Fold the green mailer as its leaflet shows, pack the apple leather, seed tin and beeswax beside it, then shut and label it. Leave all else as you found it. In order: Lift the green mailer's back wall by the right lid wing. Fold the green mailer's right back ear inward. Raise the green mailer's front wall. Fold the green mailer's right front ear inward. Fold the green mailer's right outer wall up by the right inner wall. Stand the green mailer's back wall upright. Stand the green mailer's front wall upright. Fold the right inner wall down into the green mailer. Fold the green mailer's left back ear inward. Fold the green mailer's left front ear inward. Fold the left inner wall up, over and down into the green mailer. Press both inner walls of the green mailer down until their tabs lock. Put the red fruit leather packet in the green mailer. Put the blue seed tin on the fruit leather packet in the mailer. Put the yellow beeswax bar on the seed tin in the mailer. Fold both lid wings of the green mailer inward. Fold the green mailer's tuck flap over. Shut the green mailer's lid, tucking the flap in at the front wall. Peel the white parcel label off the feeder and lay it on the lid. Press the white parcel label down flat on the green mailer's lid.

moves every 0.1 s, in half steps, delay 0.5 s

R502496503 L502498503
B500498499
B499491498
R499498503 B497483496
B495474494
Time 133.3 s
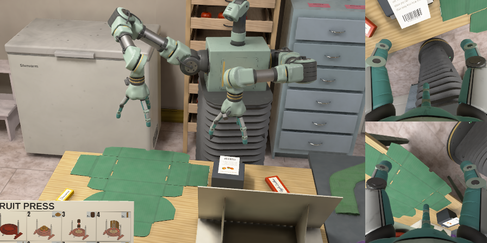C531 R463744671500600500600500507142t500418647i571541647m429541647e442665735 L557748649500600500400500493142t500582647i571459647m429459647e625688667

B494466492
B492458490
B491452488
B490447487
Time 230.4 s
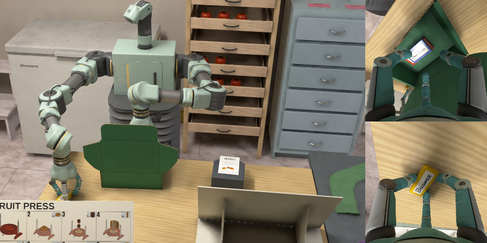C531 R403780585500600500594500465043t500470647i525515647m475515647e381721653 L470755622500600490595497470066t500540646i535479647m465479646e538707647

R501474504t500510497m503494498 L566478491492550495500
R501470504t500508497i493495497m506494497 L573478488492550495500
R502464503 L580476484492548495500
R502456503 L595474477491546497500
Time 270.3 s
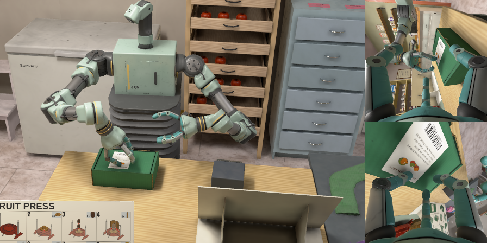C531 R457757612544589510588455516046t500458647i522513647m478513647e383728653 L487743638402516487507585553114t500566647i556468647m444467647e576774693

R502506513494516535500t500510499 L570478483479504464500
R500516512496512527500t500505499 L572478482477504465500
R500528512498508518500 L553482487483502473500
R498534508
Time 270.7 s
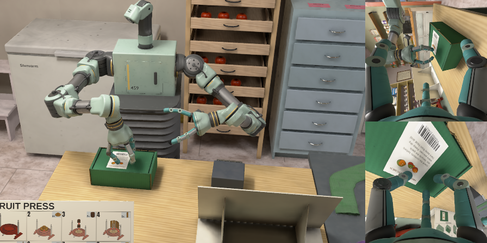C531 R457758614521598504597478507044t500461648i523513647m478513647e388720651 L500740636405527487518587546142t500582647i571459646m429459646e585765694

R499528506
R498512504500500500500
R498492504
R498474508
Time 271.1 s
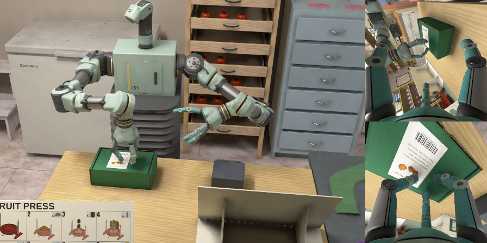C531 R457760615503600500600497499036t500474647i523513647m478513647e395713650 L512738633411543485536586535142t500582646i571459646m429459647e592752693

R500468533
R502472558503500498500 L498496504
R503492570
R502512561
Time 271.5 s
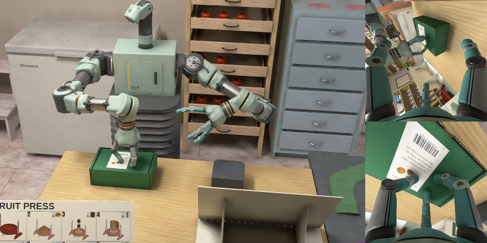C531 R457762616499600499600500498036t500474646i523513647m478513646e396714649 L514737633413546484539586533142t500582647i571459646m429459647e594748693

R499530539
R499536520
R499530510
hold
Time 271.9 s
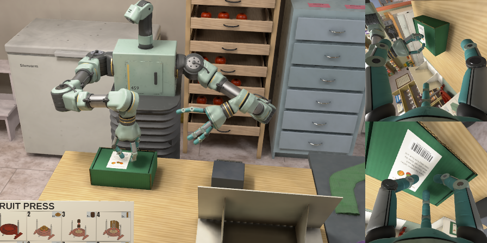C531 R457759621500600500600500498036t500474647i523513647m477513647e395712650 L514737632413546484539586533142t500582647i571459646m429459647e594748693

hold
hold
hold
hold
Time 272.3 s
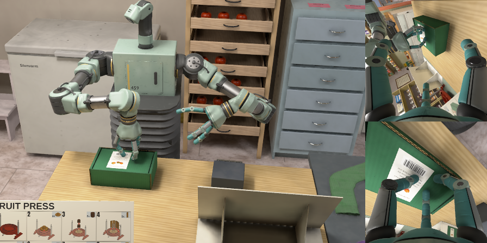C531 R458762627501600501600500498036t500474646i523513647m478513646e393716650 L514737632413546484539586533142t500582647i571459646m429459647e594748693

Rt500500501
L496498501
hold
Rm500500501
hold
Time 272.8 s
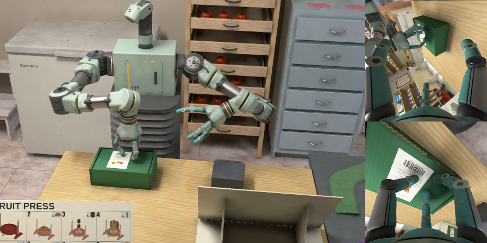C531 R458762627500600500600500497036t500474646i523513647m478513646e393716650 L514737633413546484539586533142t500582647i571459646m429459647e594748693

Rm499500502
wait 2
R498500504t500500501e506508498
R498484504e506498498
R498470504m499501501
R495460503
R473468503500504500500t500500499m500500499
R449486502500508500500m501500499
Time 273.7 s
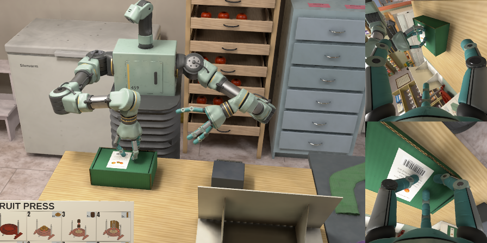C531 R458762627500600500600500497036t500474647i523513647m478513646e393716650 L514737632413546484539586533142t500582647i571459646m429459647e594748693

R443508501500510500500
R453524502
R472534501
R488536503
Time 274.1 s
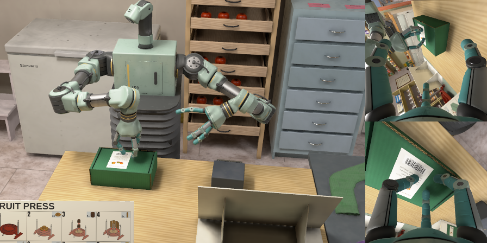C531 R457759627500600501600500497036t500474647i523513647m477513648e393715650 L514737632413546484539586533142t500582647i571459646m429459647e594748693

R495526503
R498516504
R498516504503500501500m499500501
hold
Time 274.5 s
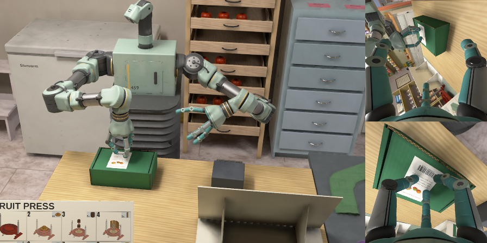C531 R450760627500600501600500493036t500474646i523513647m478513647e386715652 L514737632413546484539586533142t500582647i571459646m429459647e594748693

R498514504
Rt500500501m498500502
hold
hold
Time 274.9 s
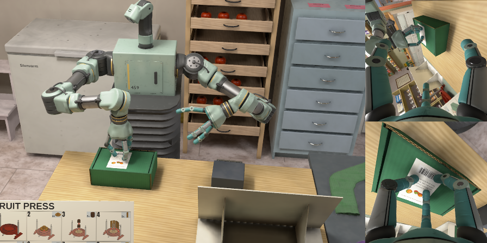C531 R449762627500600500600500493035t500474646i523513647m478513646e385717652 L514737633413546484539586533142t500582647i571459646m429459647e594748693

R498498504
R498478504
R498452504m497500502
R492426505t500496500i503502500m495502501
R462424515t500488500i510506500m490506500
R426436526t500480500i517510500m484510499
R398450533t500475500i522513500m479513499
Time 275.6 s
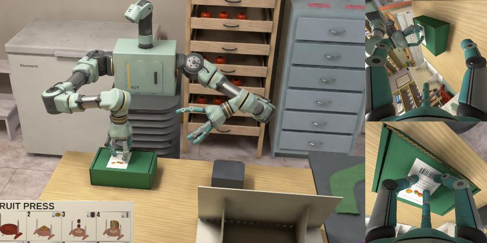C531 R449762627500600501600500493035t500474647i523513647m478513646e385717652 L514737632413546484539586533142t500582647i571459646m429459647e594748693

R384456535t500481499i518510500m483510499
R383458536
R384458538
R384458538
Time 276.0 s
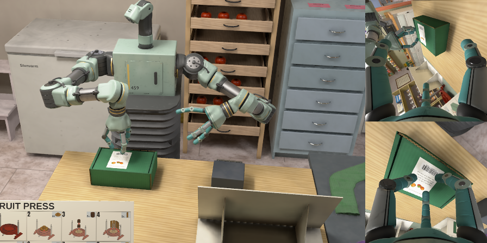C531 R446753628500600502600500493049t500467647i528516647m471516648e384711652 L514737632413546484539586533142t500582647i571459646m429459647e594748693

R388462537t500499500m499501500
R418472527
hold
hold
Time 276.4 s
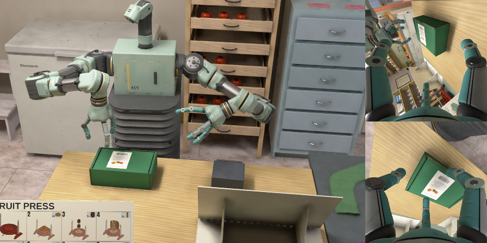C531 R429746633501600501600500493093t500445646i547527647m453527647e369706659 L514737632413546484539586533142t500582647i571459646m429459647e594748693

hold
hold
hold
hold
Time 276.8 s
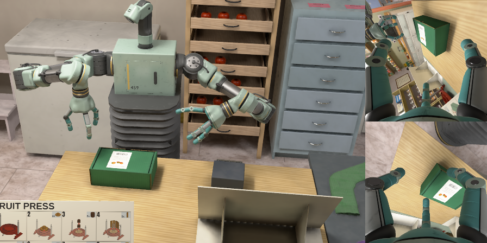C531 R412740638501600501600500493095t500444646i548528647m452528647e355702669 L514737632413546484539586533142t500582647i571459646m429459647e594748693

R498498504
R497498502
hold
R497498502
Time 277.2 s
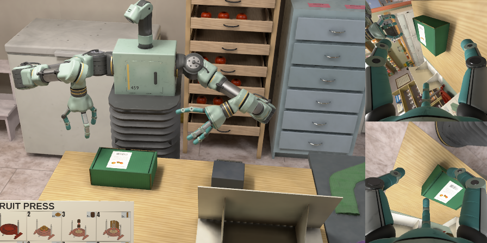C531 R412740638500600502600500493095t500444646i548528647m452528647e353701671 L514737632413546484539586533142t500582647i571459646m429459647e594748693

hold
hold
hold
hold
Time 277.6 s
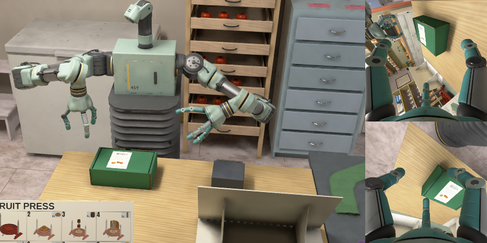C531 R411740638500600502600500493095t500444646i548528647m452528647e353701671 L514737632413546484539586533142t500582647i571459646m429459647e594748693

hold
hold
hold
hold
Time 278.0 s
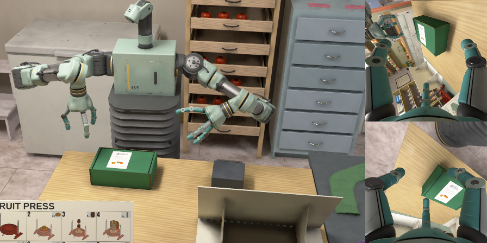C531 R411740638500600502600500493095t500444646i548528647m452528647e353701671 L514737632413546484539586533142t500582647i571459646m429459647e594748693

done
